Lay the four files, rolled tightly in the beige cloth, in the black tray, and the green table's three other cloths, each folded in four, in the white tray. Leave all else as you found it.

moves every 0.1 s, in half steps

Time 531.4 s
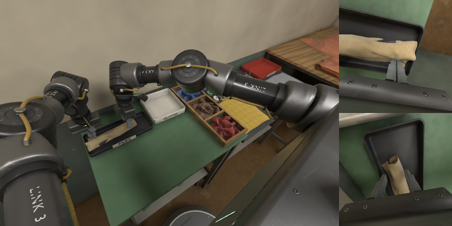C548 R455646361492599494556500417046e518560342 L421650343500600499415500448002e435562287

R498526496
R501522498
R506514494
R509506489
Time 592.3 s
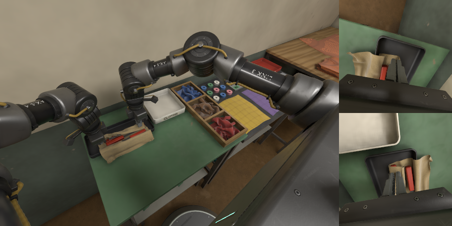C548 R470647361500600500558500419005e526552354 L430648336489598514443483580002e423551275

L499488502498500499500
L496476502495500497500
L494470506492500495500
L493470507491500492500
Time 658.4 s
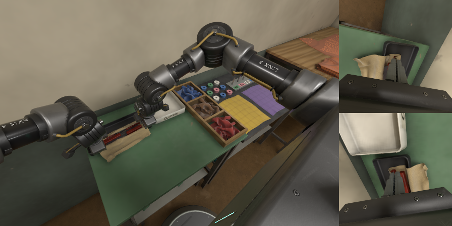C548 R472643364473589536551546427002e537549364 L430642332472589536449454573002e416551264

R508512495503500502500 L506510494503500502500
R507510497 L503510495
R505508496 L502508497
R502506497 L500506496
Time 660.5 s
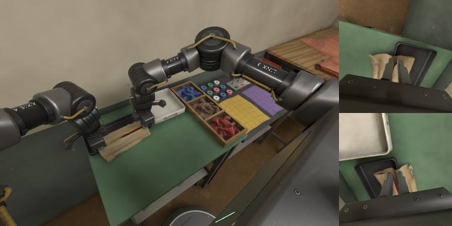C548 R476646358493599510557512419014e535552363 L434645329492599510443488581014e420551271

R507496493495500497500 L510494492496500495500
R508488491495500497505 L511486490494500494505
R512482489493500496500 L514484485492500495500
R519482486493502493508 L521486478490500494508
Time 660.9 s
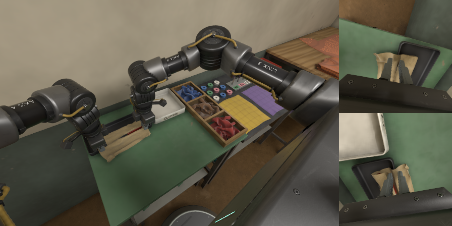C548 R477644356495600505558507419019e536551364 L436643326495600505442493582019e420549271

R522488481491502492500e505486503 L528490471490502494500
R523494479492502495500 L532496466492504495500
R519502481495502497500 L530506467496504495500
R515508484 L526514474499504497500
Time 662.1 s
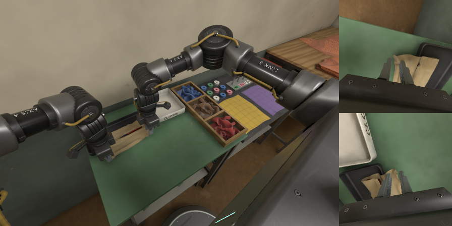C548 R483646351499600500556500417022e537552365 L445646318500600500445500584022e419552269

R501528498 L507530497
R501522498 L504528498e506510509
R500514500 L503520499e506508506
L502510501500500500500
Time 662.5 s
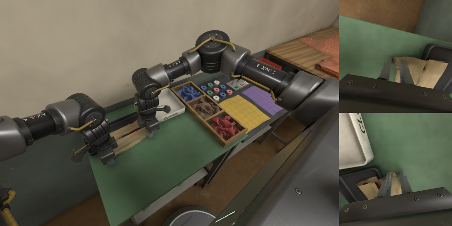C548 R483651351499600500556500417022e537556365 L446652317500600500445500584022e420555270

R502502501 L500504500
hold
R500502500501500498495 L501500498500500500496
R500500500
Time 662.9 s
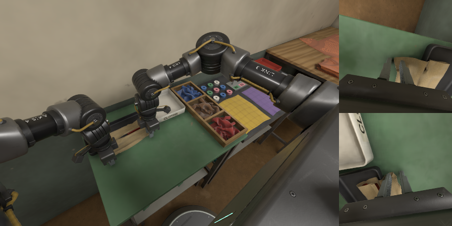C548 R483651351500600500556500417022e537556365 L446652317500600500445500584022e420555270

L499500502
L499500502
R500500500500500500497 L500500500500500500496
L500500500
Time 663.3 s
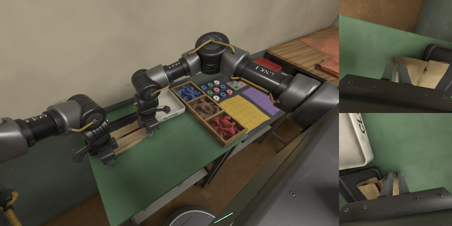C548 R483651351500600501556500417013e536556365 L446652317500600500445500584014e420555270

R500500500500500500496 L499500502500500500496
L498500503
R500500500500500500495 L497500505500500500495
R500500500500500500495 L497498505500500500495
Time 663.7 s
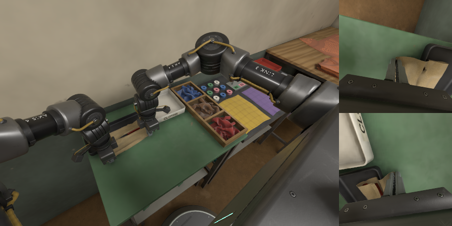C548 R483651351500600501556500417001e536556365 L446652318500600500445500584002e420555271

L498500503
R500500500
hold
hold
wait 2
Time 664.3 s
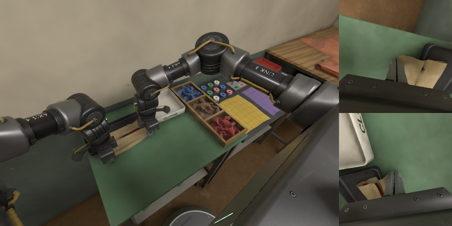C548 R483651351500600501556500417001e536556365 L446652319500600500445500584002e420555271

R500490500497500501500 L501486498
R501480498 L501470498
R501472498 L501458498
R500468500 L498456499e497462493
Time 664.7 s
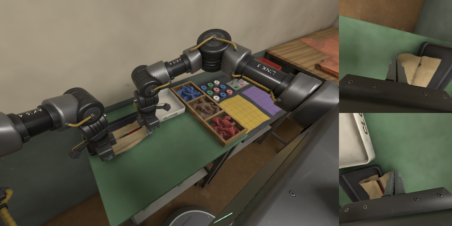C548 R483647351500600499556500417001e537554365 L446646318500600500445500584002e420552270

R498468503 L493456503
R496470507 L490460508
R494476510 L487464513498498499500
R489474514497498498500 L483462520497498498500
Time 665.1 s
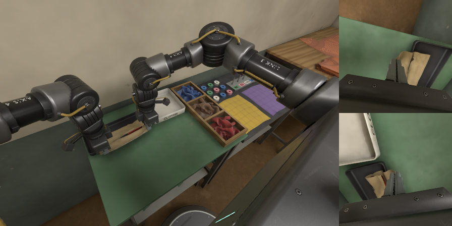C548 R482641353500600499556499417001e537549365 L443637320500600499444501583002e420545269

R489478514495498497500 L482468521495498497500
R486480517493498496500 L479472525493498496500e519474519
R485484519494498494500 L477480525494500494500e523474524
R485486519494500494500 L474484529494500494500e523480524
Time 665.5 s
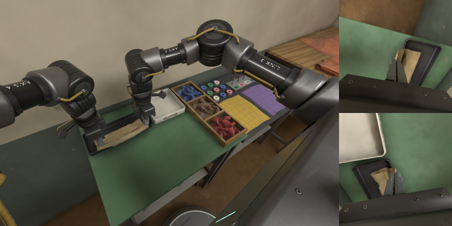C548 R479637356503600495558494419001e535547362 L439632325504600495444506583002e424540273

R484490521495500497500 L474490529495498497500
R483492520495498497500 L476492530495498497500
R484496521496500495500 L477496528495500497500
R485500519496500495500 L478502527495500497500
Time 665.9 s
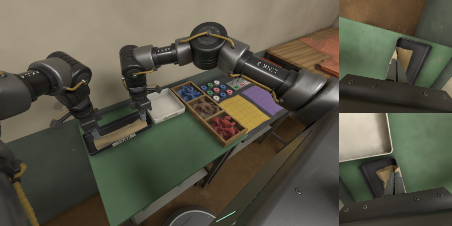C548 R476636361507599491557488419001e530548357 L434631332507599491444511582002e429540279

R485506519495500497500 L479508525495498497500
R485506519495500497500 L479510525495498497500
R488506516497500498500 L483510520
R491504511498500499500 L489506514498500499500
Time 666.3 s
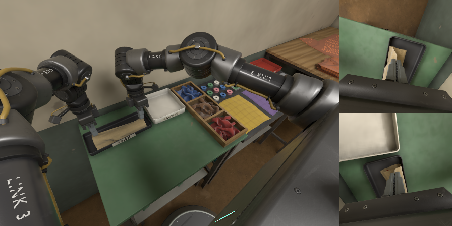C548 R473637364509599487557484420001e524551350 L430633337509599488443515581002e435543286

Re491506487
L499500502
L500500500
hold
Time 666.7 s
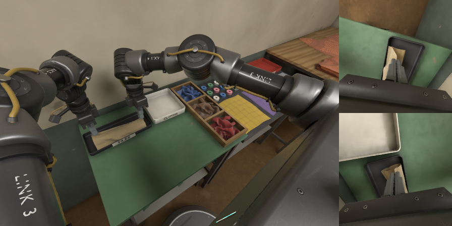C548 R473637365509599487557484420001e522552348 L430633337510599488443515581002e437544288

hold
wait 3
R500500500
hold
hold
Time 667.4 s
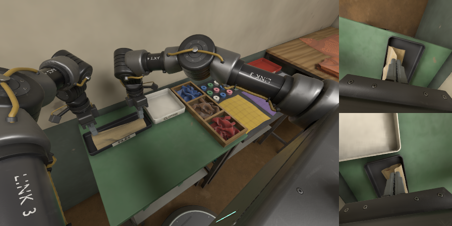C548 R472637365509599487557485420001e522552348 L429633337510599488443515581002e437544288

hold
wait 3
R497502505502500501500 L494504506
R491504511503500502500 L490508512502500504500
R486506517507500504500 L486512517504500505500
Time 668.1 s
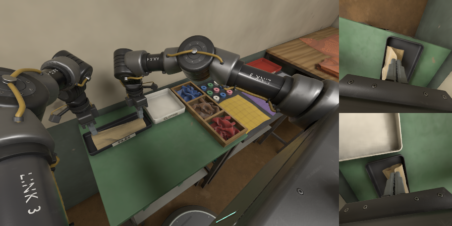C548 R472637366508599489557486419001e522553347 L428634338509599488443514581002e438545289

R484510521508500505500 L483514520506500506500
R486512517508500505500 L484516518506500506500
R489514514507500504500 L489518514504500505500
R490512512507500504500 L490520512505500503500
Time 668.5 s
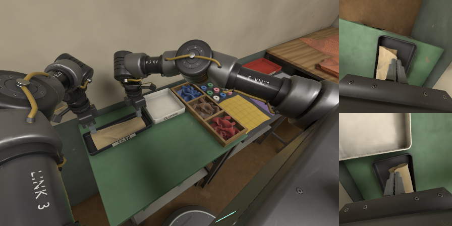C548 R469640370505600494558492419001e521555346 L425637342505600492443510581002e439548290

R491514511507500504500 L491522511507500504500
R493514507505500503500 L490522508507500504500
R494514506504500505500 L494520506505500503500
R494512506e506500509 L495518504504500505500
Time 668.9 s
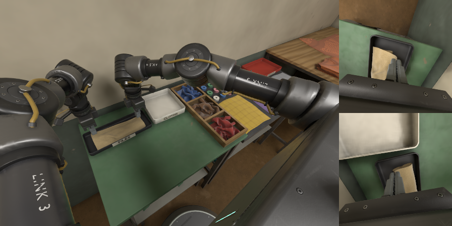C548 R467643371502600498558497419001e521557347 L423642344503600496442505582002e438551290

R497510508503500502500e504500505 L497516505506500506500
R497510505503500502500 L500516504505500503500
R495508504 L497514501503500502500
R498508503 L498518499
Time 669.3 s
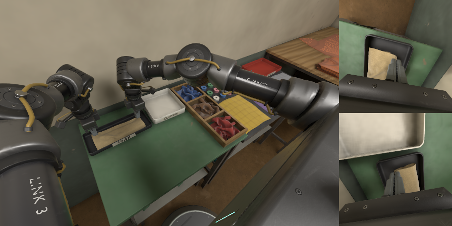C548 R466645373500600499558499418001e522558347 L423645345500600499442501582002e436553289

R498506503 L501516498
R499504502 L501510498
L500502500
hold
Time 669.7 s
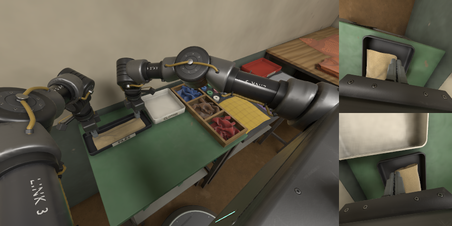C548 R466646373500600499558499418001e521559347 L423648345500600499442500582002e436555289

hold
R501502503502500501500 L498502503502498501500
R500504504 L495504508
R498504503 L492506509
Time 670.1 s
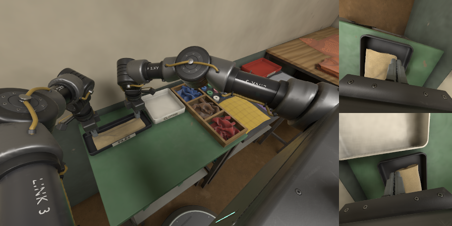C548 R466647374500600500558500418001e521559347 L422648346499600500442500581002e437555289

R499502502500500500506 L496506507500500500506
R499502502
R499502502500500500509 L500502500500500500509
L501502498
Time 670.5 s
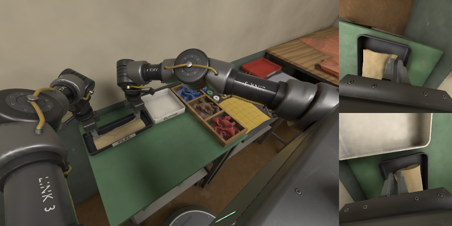C548 R465647374500600500558500418010e521560346 L422649346500600500442500581011e438556290

R497500501 L502502497
R497502501 L503502495
R496506500502500501500 L503502495502500501500
R493508503 L503504495
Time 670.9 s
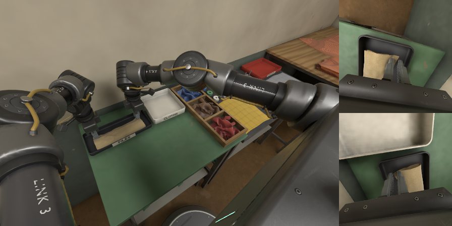C548 R465648374499600501558501418010e520561345 L422650345499600501442499581011e437556289

R493510503503500502500 L504504498502500501500
R496510502 L503504499502500501500
R499510502502500501500 L501502498503500502500
R497508501502500501500 L500502500
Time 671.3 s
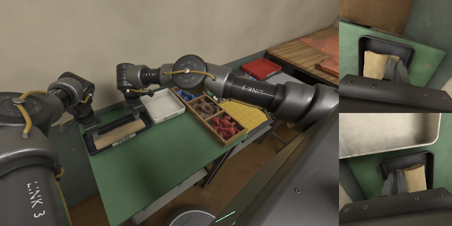C548 R464650375499600502558503418010e520564344 L423650345498600502442497581011e435556287

R496506502503500502500 L499502502503500502500
R495504504505500503500 L497502505503500502500
R496500507504500505500 L495500508505500503500
R496496507502500504500 L495496508
